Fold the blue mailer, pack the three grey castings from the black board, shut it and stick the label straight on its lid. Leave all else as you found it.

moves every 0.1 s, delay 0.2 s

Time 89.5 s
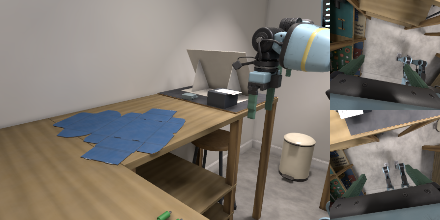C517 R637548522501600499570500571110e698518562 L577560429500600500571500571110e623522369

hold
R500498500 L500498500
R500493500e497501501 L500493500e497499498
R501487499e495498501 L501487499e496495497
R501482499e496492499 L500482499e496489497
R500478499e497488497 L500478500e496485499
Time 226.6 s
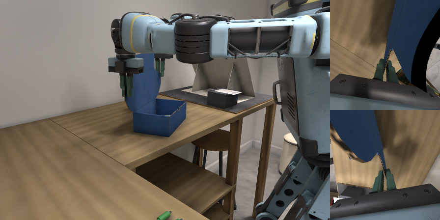C517 R499549532500600500406500535008e571493560 L471556457500600500593500464009e522504400

hold
R500501500500500500497 L500500500500500500497
hold
L500500500
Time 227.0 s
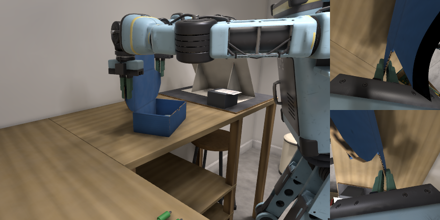C517 R499548532500600500406500535008e571493560 L471557457500600500593500464009e522504400

R500500500500500500497 L500500500500500500497
hold
hold
R501500500500500500506 L500500500500500500506
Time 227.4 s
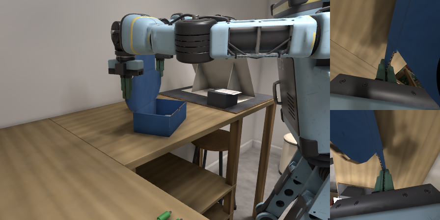C517 R499549532500600500407500536002e571493560 L471557457500600500593500464002e522505399

R503500500501500503500 L502500499501500503500
R505500498502501506500 L504501498502498506500
R511501496503508509500 L509502497504492509500
R517502493502516511500 L514503495506484510500
R519504490499527509500e515497515 L519505496510473506500
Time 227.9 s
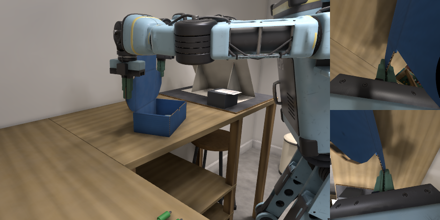C517 R500549531495600502407495536002e573493563 L472557457496600501594505465003e521505395

R518504487496536506500e509498508 L522506499514465501500
R515505484493541504500e503500503 L522506504519461500500
R512505482492543502500e498502499 L521505508523460500500
R510505479491545502500e495502496 L521505512525460504500e510538477
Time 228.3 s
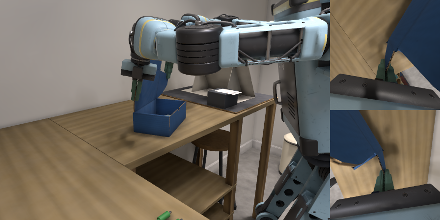C517 R508550527483598507428483568002e579491569 L479558455483598509599517504003e522509381

R507505477491545504500e493502493 L519504515526459508500e516558489
R504505476492544505500e492503492 L516504517526459512500e517556500
R502504476492542506500e490503491 L513503518525461516500e515544508
R500505479493535508500e493504493 L510503516522467520500
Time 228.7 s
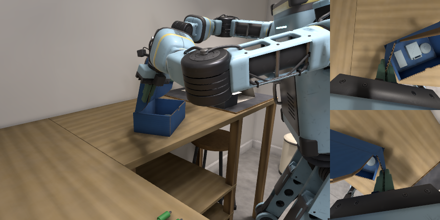C517 R512552519482598507487490599002e578492568 L487560459465590525575511565003e526525373

R501506483495528510500e495504495 L508504513519474523500
R504509488499517513500e499504499 L506506508516485527500
R507513493503506515500e502505502 L506509502513495530500
R509514496507498516500 L506510498510502529500
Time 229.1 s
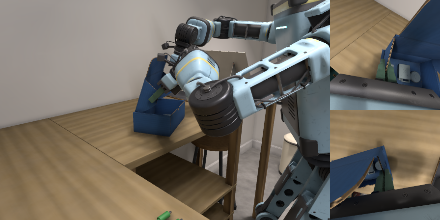C517 R513554510474596510540501592002e575494565 L492561465430567523530499595003e532541378

R510514498509495515500 L507511497507505525500
R507510499506496510500 L505508499503504516500
L503503501501502507500
hold
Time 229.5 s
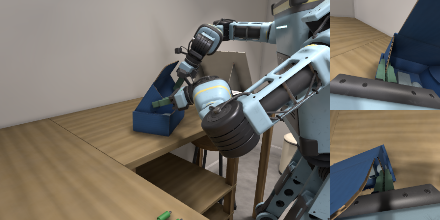C517 R516560508452586519541503591002e576497566 L494565464409530529529496596003e540550371

hold
hold
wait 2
R499500500501499499540 L501501501500501501490
R499500500501499499540
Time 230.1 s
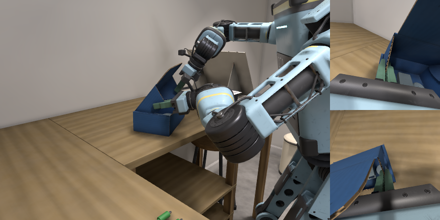C517 R517561508449584519540504592002e576497567 L494566464408525530530496595003e541552371

R499500500500500500540
R500500500500500500540
R500500501500500499527
hold
